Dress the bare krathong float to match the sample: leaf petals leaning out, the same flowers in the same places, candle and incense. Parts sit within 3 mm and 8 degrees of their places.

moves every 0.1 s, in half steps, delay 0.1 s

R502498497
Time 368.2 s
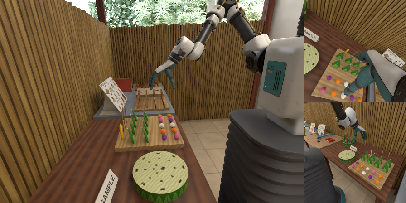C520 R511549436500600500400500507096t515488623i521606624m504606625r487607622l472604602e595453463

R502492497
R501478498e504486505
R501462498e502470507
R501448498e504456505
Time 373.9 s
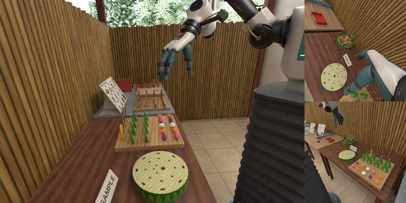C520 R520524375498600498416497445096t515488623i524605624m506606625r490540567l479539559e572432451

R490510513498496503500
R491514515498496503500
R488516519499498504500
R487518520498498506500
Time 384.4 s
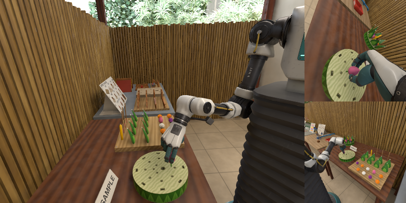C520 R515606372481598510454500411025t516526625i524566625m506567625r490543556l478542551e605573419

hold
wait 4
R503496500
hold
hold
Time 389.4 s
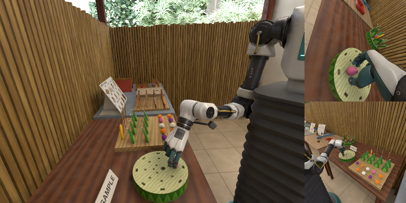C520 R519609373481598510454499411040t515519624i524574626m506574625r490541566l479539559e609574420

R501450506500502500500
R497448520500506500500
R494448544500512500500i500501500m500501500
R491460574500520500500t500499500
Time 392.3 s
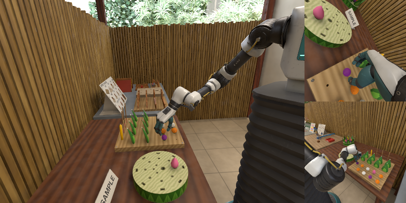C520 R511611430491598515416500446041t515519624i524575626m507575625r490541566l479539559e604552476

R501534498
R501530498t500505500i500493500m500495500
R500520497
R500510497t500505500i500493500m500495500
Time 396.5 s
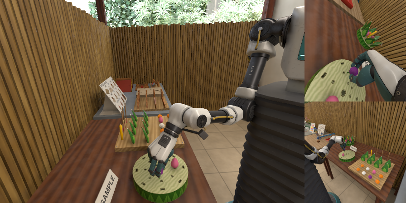C520 R503607356482598509440496420023t514526624i524563625m506566625r490543556l478542551e597569402

hold
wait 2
R507500498
R510502497
R511502496
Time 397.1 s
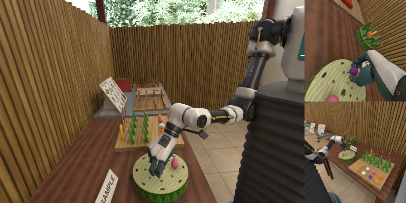C520 R503608356482598509440496420023t514527624i524563625m506566625r490543556l478542551e598569402

R508502496t502511497i499493498m500495498
R507500498
R506500499
R504500501
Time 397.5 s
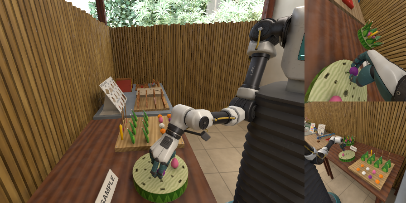C520 R504608356482598509440496420023t514526624i524563625m506566625r490543556l478542551e599569402

R503502500
R503504500
R501502498
R501502498
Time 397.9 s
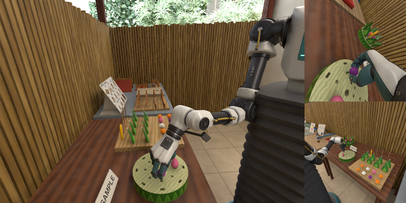C520 R504610356482598509440496420023t515526624i524563625m506566625r490543556l478542551e599569402

R501502498
R503504500
R504506501
R504506501
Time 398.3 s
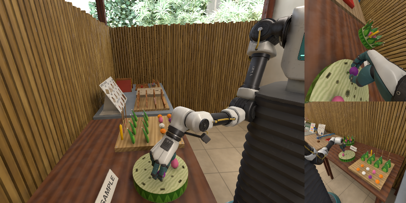C520 R504611356482598509440496420023t515526624i524563625m506566625r490543556l478542551e599569402

R503506500
R503506500
R503508500
R503508500
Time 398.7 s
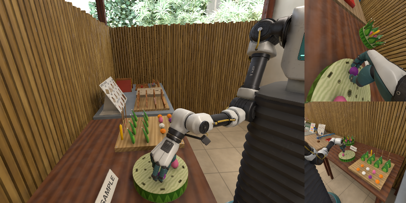C520 R505613356482598509440496420023t515526624i524563625m506566625r490543556l478542551e599569402

R503506500
hold
hold
hold
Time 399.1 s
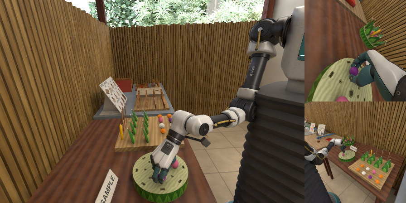C520 R505615356482598509440496420023t515526624i524563625m506566625r490543556l478542551e599569402

Rt501505499i499496499m500498499
Rt499500500i500499500m500499500
Rt500498500i500502500m500502500
Rt500496500i500504500m500504500
Rt501492500i500512500m500509500r500499502l500499501
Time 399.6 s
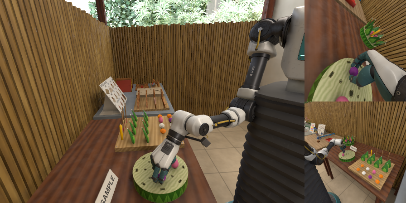C520 R505615356482598509440496420028t514524624i524565626m506568625r490543556l478542551e599569402

Ri500511500r500498506l501497503
Rt501497500m500505500r500499504l500498504
Ri500502500m500501500r500499503l501498506
Rt500501500r500499505
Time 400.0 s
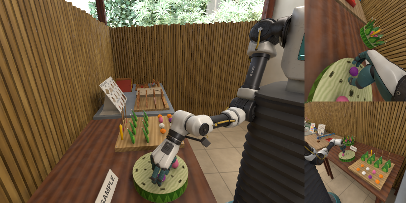C520 R505615356482598509440496420042t515518624i524575626m506575625r490541560l478540555e599569402

Rl501500504
Rr500500504
Rl500500502
R503492500r500500501
R503488500r500500501
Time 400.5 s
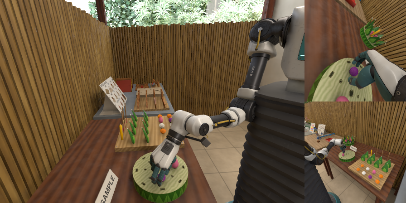C520 R505614356482598509440496420042t515519624i524575626m506575625r490540565l478539559e599569402

R503482500
R503472500
R502462501
R502454507500496500500
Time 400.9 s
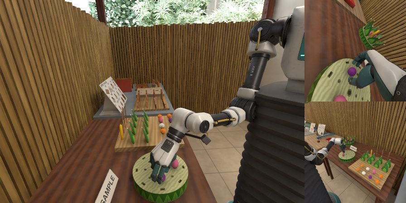C520 R505610356481598509440496420041t515519624i524575626m506575625r490540566l478539560e599569402

R502452524500490500500t500499500i500501500m500501500
R505452546501482498500
R507458573501474498500
R508466597500464497500t500499500m500501500
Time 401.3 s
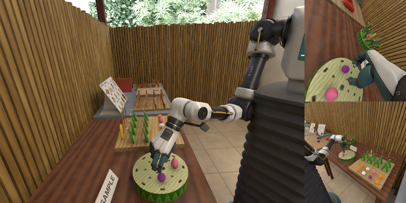C520 R505601363481598508448497415043t515518624i524576626m506576625r490540566l478539560e596570413

R509476613500456497500
R508482620501454498500
R510490621501454498500
R510494621501452496500
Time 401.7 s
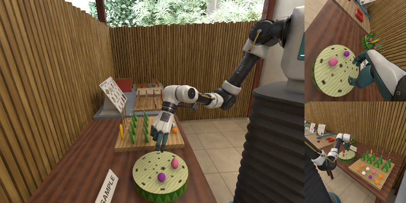C520 R506596387480598503476498403044t515517624i524576626m506577625r490540566l478539560e588563449

R510496621501452496500
R507500622500454497500
R507504622501454498500
R507508622501454498500
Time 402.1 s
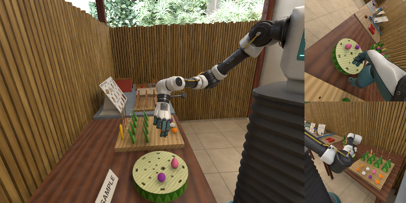C520 R509597413482598497511499401044t515517624i524576626m506577625r490540566l478539560e582540476

R506512616501456498500
R505516608501460498500
R505520595501466498500
R504524576501472498500
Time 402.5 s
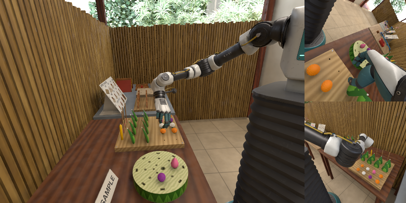C520 R510600436484598492541499409044t515517624i524576626m506577625r490540566l478539560e578531481

R506528555503478500500
R504530534503486500500
R502526517
R504516505501498498500
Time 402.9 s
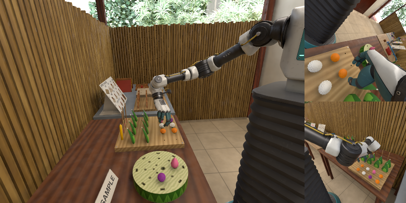C520 R511607447485598490554500416044t515517624i524576626m506577625r490540566l478539560e577536476

R502508501
hold
hold
hold
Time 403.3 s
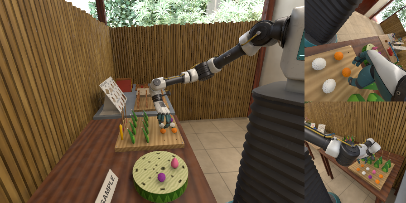C520 R511609448486599490554500416044t515517624i524576626m506577625r490540566l478539560e577537475

hold
R502500497
R502508497502500501500
R504520498
R503528500
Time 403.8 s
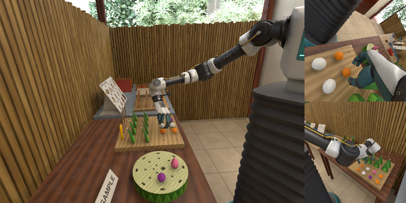C520 R511611447485599491554500416044t515517624i524576626m506577625r490540566l478539560e577538474

R502532497
R501528498t500505500i500494500m500495500
R503520500
R504510498t500505500i500494500m500495500
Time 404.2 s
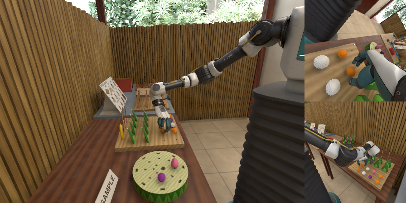C520 R511618448486599491554500416040t515519624i524573626m506574625r490540566l478539560e576543469

Rt500504500i500494500m500495500
R501498498t500504500i500494500m500495500
Rt500504500i500494500m500495500
Rt500499500i499499500m500495500
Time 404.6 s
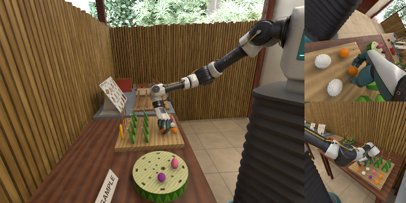C520 R511619447485599491554500416030t515523625i524567626m506569625r490540566l478539560e576543468

Rt500505499i499497499m500499499
Rt501510498i499495499m500498499r500500498l501500498
R503496500t501515497i499494498m500497498r500500497
R501490498499500502500t501513497m500496498l501501497
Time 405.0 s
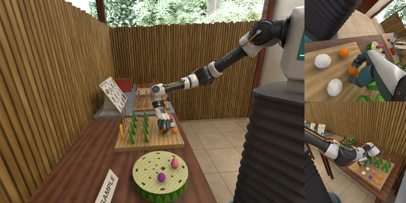C520 R511619448485599491554500416029t515523624i524566626m507568625r490540565l479539559e576543469

R501484498t501513497i499492498m499494498r500500497
R501474498r500500497l501500497
R502464497l500500498
R504456495r500500497l500500498
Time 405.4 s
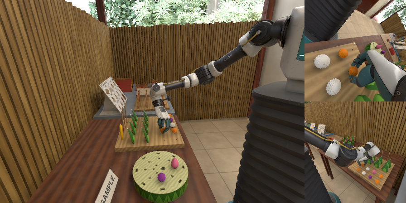C520 R511615447485598491554500416027t515524624i524566626m506567625r490540561l479540556e577540472

R503450487l500500498
R504446468
R504444445r500501497l500501498
R505446418
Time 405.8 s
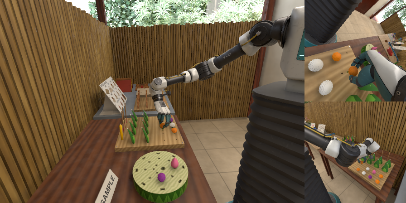C520 R511605443485598491554501416027t515524624i524566626m506567625r490540559l479540553e577535478

R507452399499500502500
R507460386r500501499l500501499
R506468381497500500500
R507474379497500500500
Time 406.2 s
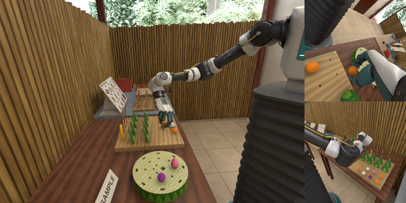C520 R512596421484598490554501416027t515524624i524566626m506567625r490541557l478541552e577542471

R507480379r499501499
R507484379499500502500
R507488376498500503500
R506496378
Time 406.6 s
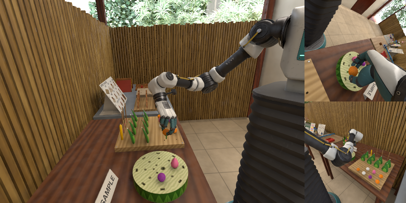C520 R513593396483598489554500416027t515524624i524566626m506567625r490542556l478542551e576556449

R506504384499500502500
R507514389
R507522399499500502500
R506532424
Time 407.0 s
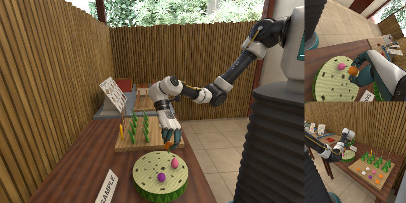C520 R514595371483598488554499416027t515524624i524566626m506567625r490542556l478542551e577562423

R506538444499500502500
R504540468
R504536485
R502524494
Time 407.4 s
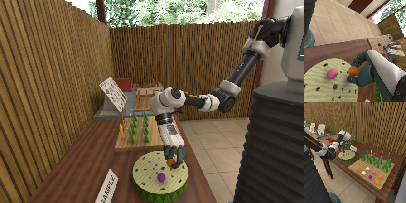C520 R514604361483598487554499416027t514524624i524566626m506567625r490542556l478542551e579563414

R502512497
R504504498
hold
hold
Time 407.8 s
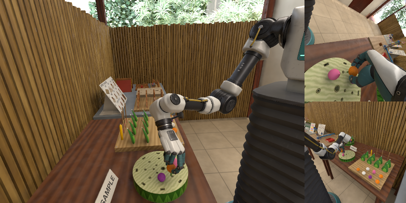C520 R514607360482598487554499416027t514524624i524566626m506567625r490542556l478542551e580563414

hold
R502498501
R505500504503500500500
R506502505504500498500
R506502505505500496500
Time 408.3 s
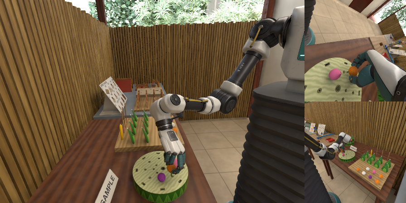C520 R515608361483598489554500416027t514524624i524566626m506567625r490542556l478542551e580563414

R505502504
R503500502
hold
R503500500
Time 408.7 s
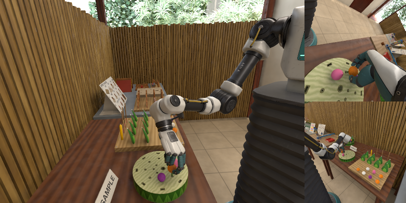C520 R515608362484598490554500416027t514524624i524566626m506567625r490542556l478542551e580563413

R503502500501500498500
R503504500
R503502500
R503502500
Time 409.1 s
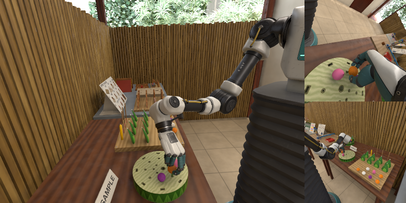C520 R515610362485598491554500416027t514524624i524566626m506567625r490542556l478542551e579563413

R503502500
R503504500
R501504498
R501506498
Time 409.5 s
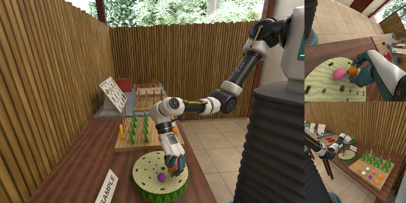C520 R515611362485598491554500416027t514524624i524566626m506567625r490542556l478542551e579563413

R503506500
R503508500
R503508500
R503506500
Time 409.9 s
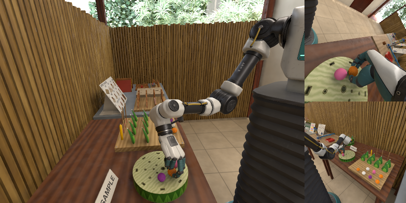C520 R515613362485598491554500416027t515524624i524566626m506567625r490542556l478542551e580563413

R503502500
hold
hold
Rt501509498i499494498m500496499r500501500
Rt500503500i500498500m500499500
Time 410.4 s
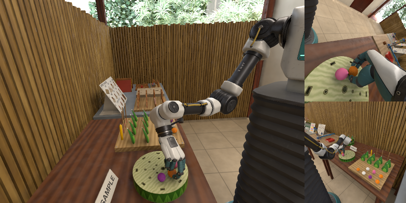C520 R515614362485598491554500416028t514524624i524566626m506567625r490542556l478542551e580563412

Rt500499500i500501500m500501500r500499500
Rt500497500i500504500m500503500r500499500
Rt500496500i500505500m500505500
Rt501492500i500511500m500508500r500500503l500499501
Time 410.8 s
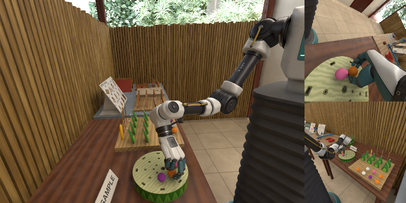C520 R515614362485598491554500416034t514521624i524569626m506570625r490542556l478542551e580563412

Rt501496500i500508500r500499504l501498505
Rr500499507l500499504
Rl500499503
Rr500500504l500500502
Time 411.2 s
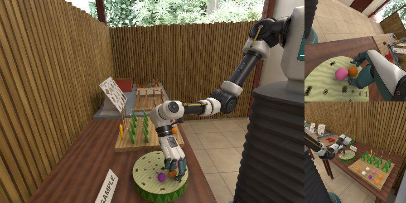C520 R515614362485598491554500416045t515517624i524577626m506576625r490540563l478540556e580563412

Ri500499500r500500502
Rr500500502l501500502
R501494498
R501490498l500500502
R503486500r500500501
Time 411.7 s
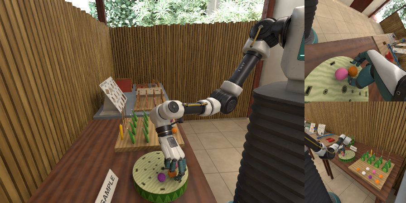C520 R515614361485598491554500416045t515517624i524576626m506577625r490541565l478540558e580563412

R503476500l500500501
R504464501
R502454507499506502500
R503452520500514500500
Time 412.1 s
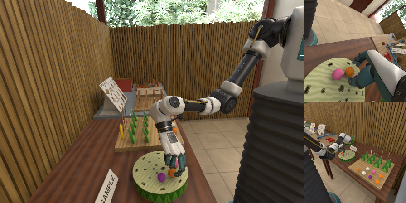C520 R515607362484598491553500415045t515517624i524576626m506577625r490541566l478540559e580563414

R499456540500530500500
R499460560500544500500
R499470577500556500500
R498476587500564500500
